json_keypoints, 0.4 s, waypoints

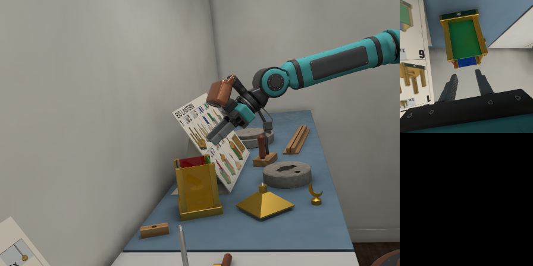R 556 526 195, 54 61 -58, -75 66 0, 41. Camera -48 1392 445, 58 -78 -21, -81 -57 -13
{"arm": {"points": [491.1, 452.5, 264.9, 578.5, 506.0, 195.4, 532.6, 546.2, 195.5]}}

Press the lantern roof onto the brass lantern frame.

{"arm": {"points": [374.8, 390.8, 243.7, 453.8, 460.1, 176.1, 393.8, 494.3, 176.5]}}
